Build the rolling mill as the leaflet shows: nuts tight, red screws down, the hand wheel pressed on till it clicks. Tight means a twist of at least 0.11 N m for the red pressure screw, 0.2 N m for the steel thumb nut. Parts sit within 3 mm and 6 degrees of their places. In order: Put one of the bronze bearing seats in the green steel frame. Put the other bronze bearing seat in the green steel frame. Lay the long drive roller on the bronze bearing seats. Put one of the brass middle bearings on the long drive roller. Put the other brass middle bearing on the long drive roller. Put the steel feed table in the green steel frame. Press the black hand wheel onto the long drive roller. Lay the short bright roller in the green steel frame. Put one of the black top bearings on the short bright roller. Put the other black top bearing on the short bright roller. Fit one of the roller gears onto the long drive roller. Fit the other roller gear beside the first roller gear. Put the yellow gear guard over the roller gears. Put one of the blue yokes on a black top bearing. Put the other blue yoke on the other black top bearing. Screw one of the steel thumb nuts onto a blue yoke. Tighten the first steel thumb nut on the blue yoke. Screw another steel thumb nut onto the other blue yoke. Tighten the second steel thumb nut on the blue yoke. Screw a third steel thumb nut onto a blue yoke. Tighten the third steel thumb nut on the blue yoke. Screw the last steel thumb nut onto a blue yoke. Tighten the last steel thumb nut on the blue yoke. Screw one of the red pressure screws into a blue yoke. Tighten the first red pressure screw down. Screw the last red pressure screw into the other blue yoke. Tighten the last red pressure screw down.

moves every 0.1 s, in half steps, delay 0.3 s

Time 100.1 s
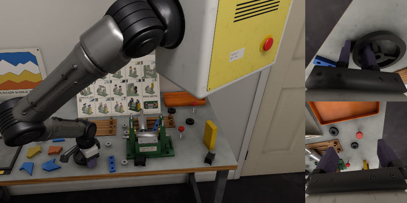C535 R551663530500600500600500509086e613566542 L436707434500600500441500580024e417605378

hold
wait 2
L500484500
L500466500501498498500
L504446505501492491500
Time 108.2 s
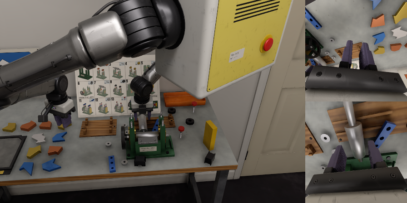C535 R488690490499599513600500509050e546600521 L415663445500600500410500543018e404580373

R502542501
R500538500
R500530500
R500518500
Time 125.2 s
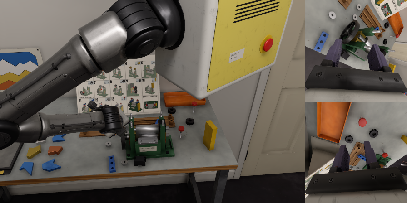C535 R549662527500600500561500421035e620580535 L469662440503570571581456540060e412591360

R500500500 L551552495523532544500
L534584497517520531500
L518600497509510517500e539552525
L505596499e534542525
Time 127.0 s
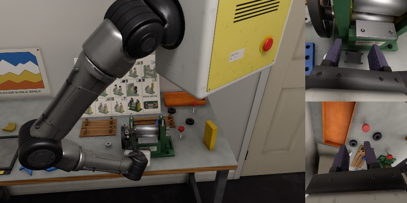C535 R551663530500600500557500418035e623579535 L487694438504550587600500495060e430617370

L500518500
hold
hold
hold
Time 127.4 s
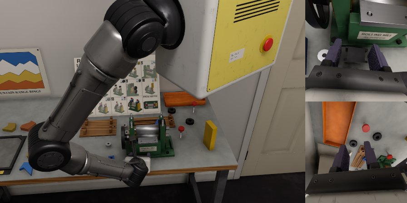C535 R551663530500600500557500418035e623579535 L487702438505550587600500495060e434621372

L498500499500500500460
L498500499500500500460
L500500500500500500460
hold
hold
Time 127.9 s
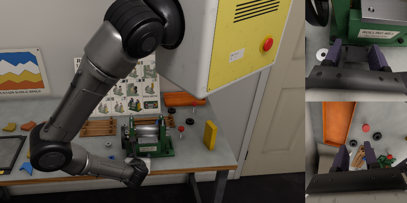C535 R551663530500600500557500418035e623579535 L487703438505550587600500495060e434621372

L500500500500500500460
L500500500500500500490
L500500500500500500490
L500500500500500500490
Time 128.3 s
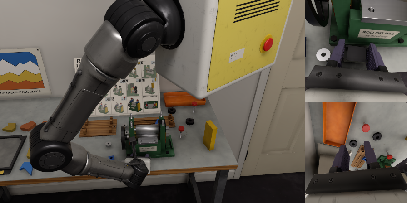C535 R551663530500600500557500418035e623579535 L487703438505550587600500495046e434621372

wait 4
L500484500
L500466500
L498444499e473476491
L496430500
L487426499
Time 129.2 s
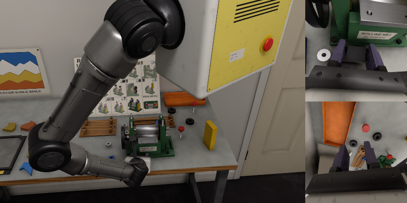C535 R551663530500600500557500418035e623579535 L487702438505550587600500495046e433621372

L468434500502498501500
L430468497502494501500
L397504494500492500500
L382520492500492500500e469456486
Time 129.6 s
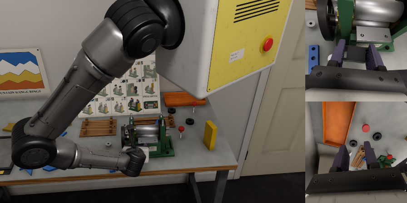C535 R551663530500600500557500418035e623579535 L485686437504550586600500495046e426614369

L380522491500490500500e473462491
L381522493500490500500e479468492
L385524491500492500500
L400534493500492500500
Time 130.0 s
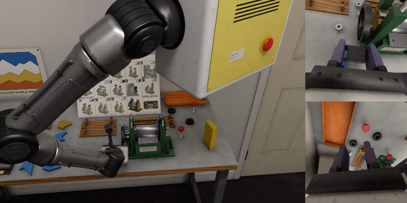C535 R551663530500600500557500418035e623579535 L462687436499550587600500501046e419604364

L424542495500494500500
L463542497500496500500
L489536498
L501520498
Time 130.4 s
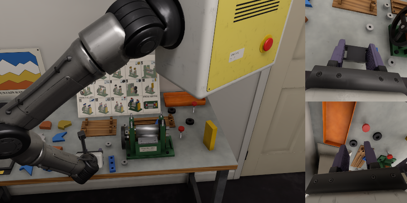C535 R551664530500600500557500418035e623579535 L439694434494550586600500507046e416599363

L500506500
hold
hold
L503506499
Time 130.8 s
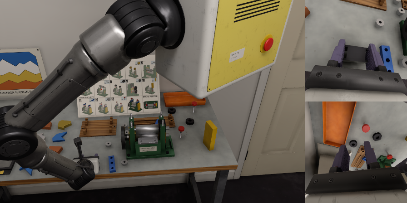C535 R551663530500600500557500418035e623579535 L436700434493550586600500508046e418603366

L502512497
L502516497
L501516498
L502510501
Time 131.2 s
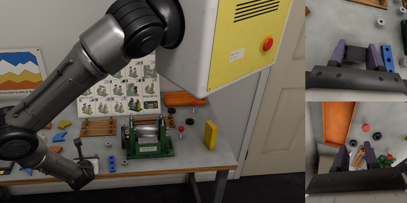C535 R551663530500600500557500418035e623579535 L436700434493550586600500508046e418604366

hold
hold
L500504500500500500514
L500504500500500500506
hold
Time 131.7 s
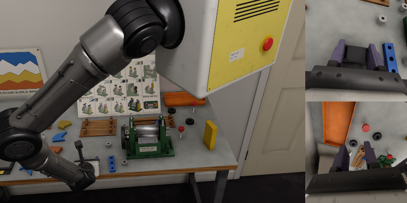C535 R551663530500600500557500418035e623579535 L436703434493550586600500508046e419606367

hold
hold
hold
hold
hold
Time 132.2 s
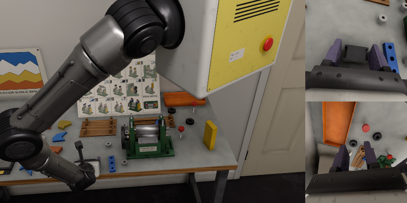C535 R551664530500600500557500418035e623579535 L436704434493550587600500508060e420606367

L500490484
L501480466498500499500
L503468446494496494500
L504460445490492485500e477452459
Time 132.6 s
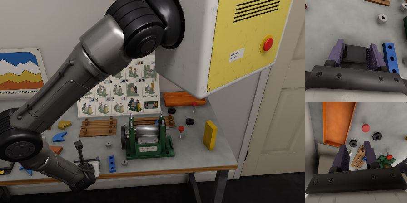C535 R551663530500600500557500418035e623579535 L436703434493550587600500508052e420606367

L501466466479480469500e475450472
L498478496469466454500e478456487
L500484512465460452500e478464501
L501484514464458454500e475466520
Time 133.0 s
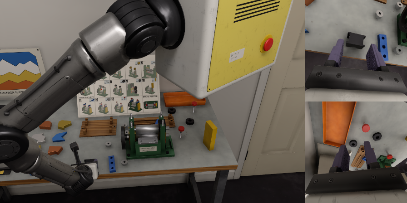C535 R551664530500600500557500418035e623579535 L437696423493556583599492514052e416598360

L499484513466458459500e472466532
L497486512466456464500
L498488511465452466500
L497486512463448469500
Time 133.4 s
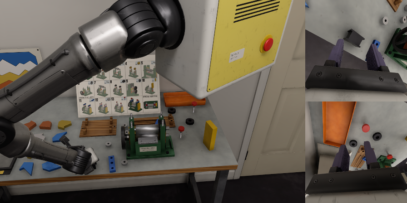C535 R551664530500600500557500418035e623579535 L437693424494575565585469543052e411590360

L497482512461444472500
L499482513459440476500
L497484512458436480500
L499490513457436487500
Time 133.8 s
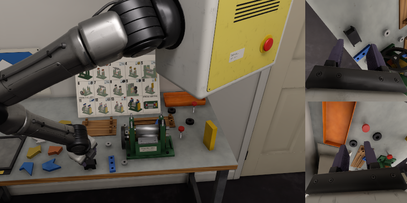C535 R551664530500600500557500418035e623579535 L436689427497593538548468582052e405583369

L499502509461446491500
L500520507478468494500
L499528502492488498500
L501518498
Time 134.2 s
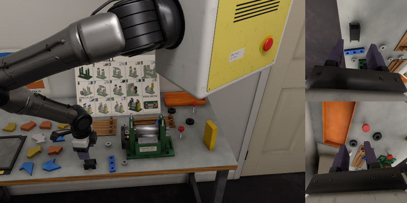C535 R551663530500600500557500418035e623579535 L436686430499600507502493600052e402579383

L500506500
hold
hold
L500514500499500502491
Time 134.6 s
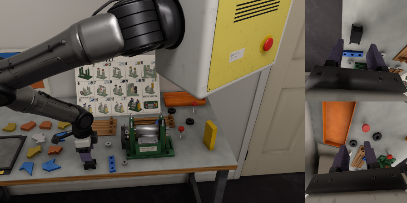C535 R551663530500600500557500418035e623579535 L436690431501600500492500600052e403582388

L501530498
L501540498
L501544498
L500540500
L500530500
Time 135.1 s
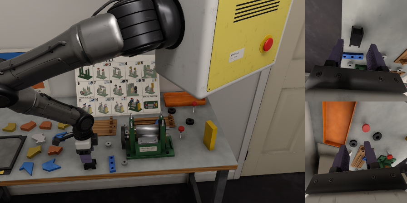C535 R551663530500600500557500418035e623579535 L436692430500600500492500600052e404584390

L500516500
L500506500
hold
hold
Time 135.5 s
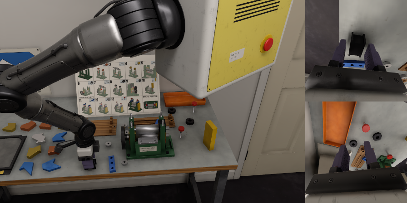C535 R551663530500600500557500418035e623579535 L436702430500600500492500600043e407590392

L500500500502500501460
L500500500500500500460
L500500500500500500460
L499498502500500500460
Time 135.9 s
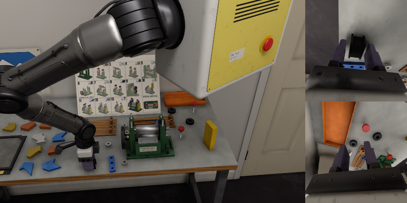C535 R551663530500600500557500418035e623579535 L436703430500600500492500600043e407590392

L501500498500500500468
hold
L500500500
hold
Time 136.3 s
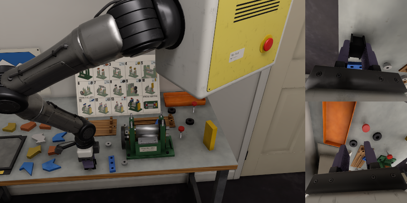C535 R551663530500600500557500418035e623579535 L436703430500600500492500600029e407590392

hold
L500482500
L500460500
L502432504500494500500
L510410506500488500500
L522394513500478500500
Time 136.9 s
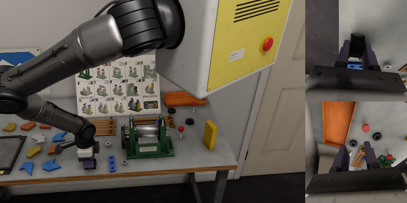C535 R551663530500600500557500418035e623579535 L436701430500600500492500600029e407589392

L533384519500466500500e483452478
L538382522498460499500
L539384525498456499500
L550396529500446500500
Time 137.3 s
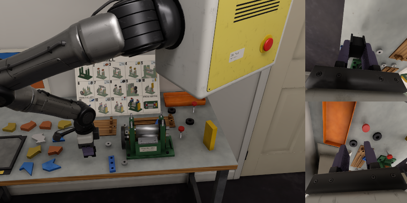C535 R551663530500600500557500418035e623579535 L439683432499600500482500598029e403580385

L562412536501436498500
L571446541501428498500e506518554
L572476544500424500500
L573498545500422500500
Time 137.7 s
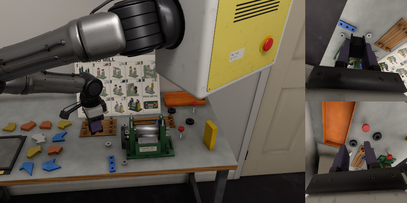C535 R551664530500600500557500418035e623579535 L448657437499600500449500586029e400573384

L573506542501422498500
L566512538501430498500
L557518533500438500500
L545532526500452500500
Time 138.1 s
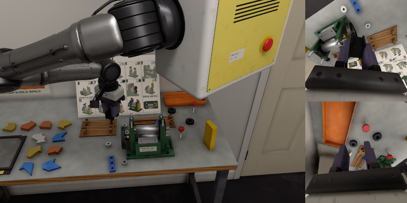C535 R551663530500600500557500418035e623579535 L464650446499600500411499545029e404580397

L531546518501466498500e529540522
L516548509501482498500
L503540502500494500500
L501522498
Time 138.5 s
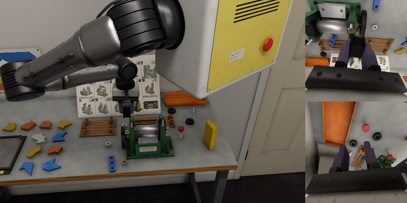C535 R551663530500600500557500418035e623579535 L476655454500600500400500500029e412593407

hold
hold
L500504500
L498512499
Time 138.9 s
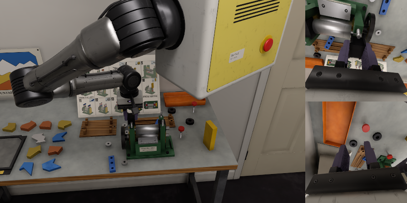C535 R551663530500600500557500418035e623579535 L479664455500600500400500492029e415598408

L500518500500502500500
L500522500
L500532500
L500538500
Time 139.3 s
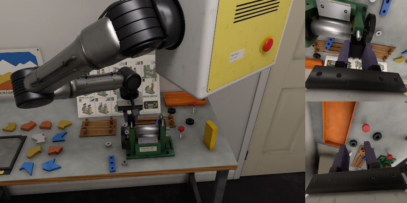C535 R551663530500600500557500418035e623579535 L478666455500600500400500492029e415599408

L500532500
L500520500
L500508500
hold
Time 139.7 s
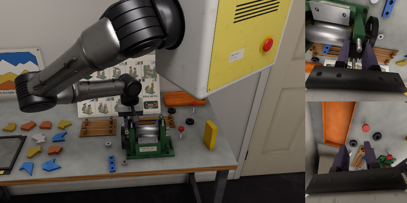C535 R551663530500600500557500418035e623579535 L479673455500600500400500493029e417602407

L500500500
hold
L500500500500500500514
L500500500500500500506
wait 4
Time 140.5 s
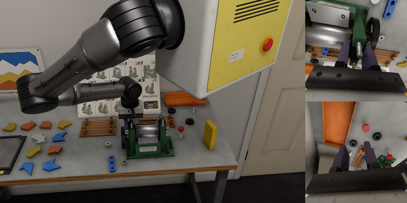C535 R551663530500600500557500418035e623579535 L479675455500600500400500493029e418603407

hold
hold
R501500487500502500535 L500486500
R503500467 L500466500
R505502443500504500500 L500440500e483472506
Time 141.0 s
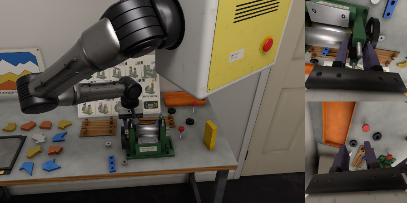C535 R551663530500600500557500418035e623579535 L479675455500600500400500493035e418603407

R509502422500508500500 L494422499500494500500e477462503
R510502404500510500500 L460430493500474500500e468460472
R510502390500510500500 L425452486500450500500e463462439
R512502384500510500500 L403476480500434500500e466466420
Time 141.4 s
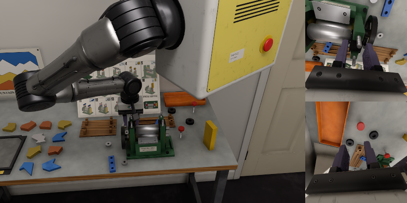C535 R551664523500600500555500416039e623580534 L479668455500600500400500493035e416600407

R512502387500510500500 L395494481500430500500e472468417
R512502387500512500500 L395508481500428500500
R511502386500512500500 L397516482500430500500
R512502384498510499500e471564470 L409526482500438500500
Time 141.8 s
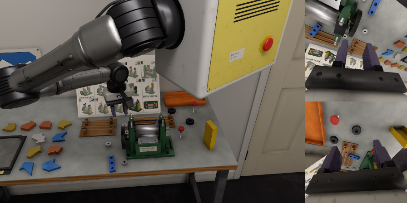C535 R554664500500600500548500412070e623587531 L465656452500600500408500461035e408591396

R511502389498510499500e468566463 L425530486500450500500
R510510404500508500500e474564457 L449526491500464500500
R510520423500508500500e481556457 L469518494500478500500
R507528456e491534472 L485508498500490500500
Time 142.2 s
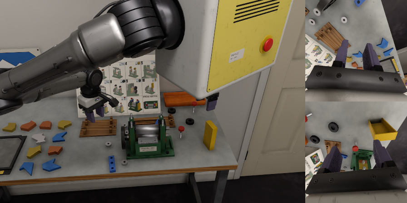C535 R556664475500600500540500409070e619600525 L443660448500600500440500420035e405586381

R503530488
R499520502
hold
hold
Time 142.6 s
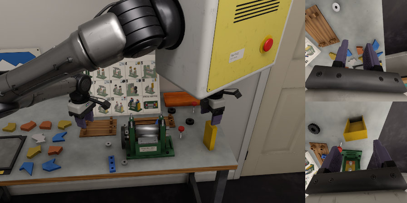C535 R558668458500600500535500406070e615612517 L435664446501600500457500410035e406586377

L500500500
R502502501
R500514500
R500530500501498498500
R500540500
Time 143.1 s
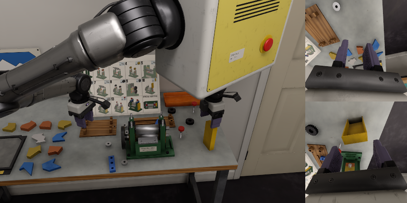C535 R558671458500600500535500406070e615612516 L435663447500600500457500410035e406586377

R500542500
R500538500
R500530500
R500516500
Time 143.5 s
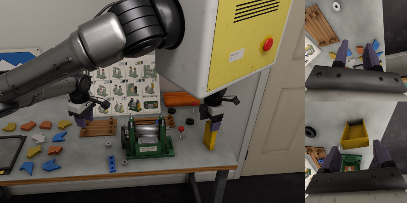C535 R558677458500600500536500407070e615613515 L434664447500600500457500410035e406586377

hold
hold
R500500500500500500460
R500500500500500500460
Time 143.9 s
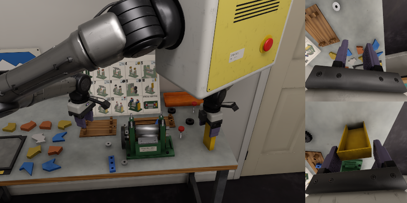C535 R558683458500600500536500407070e614615513 L435664447500600500457500410035e406586377

R500500500500500500460
hold
R500500500500500500460
R500500500500500500460
R500500500500500500490
R500500500500500500490
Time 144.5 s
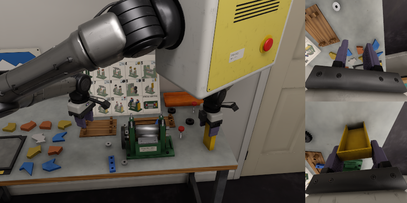C535 R558683458500600500536500407060e614615513 L435664447500600500457500410035e406586377

R500500500500500500490
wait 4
R500486500
R499470502
R502454513500498500500
R506446526500494500500e511466529
R517462558500488500500e523444544
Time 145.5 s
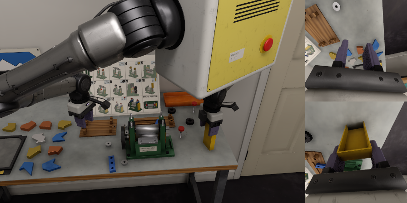C535 R558682458500600500536500407056e615615514 L435664447500600500457500410035e406586377

R523484587500482500500
R529496602500478500500
R527502601500478500500 L500500500
R522516582500482500500
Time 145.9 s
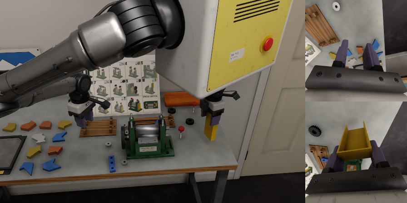C535 R560672465500600500541500409056e618607520 L434664447500600500456500410035e406586377

R514530559500488500500
R508534530
R504530509
R501518498
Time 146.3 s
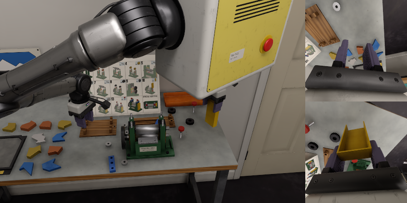C535 R566673486500600500555500416056e627592526 L435664447500600500456500410035e406586377

hold
hold
R499506502501498498500
R499512502
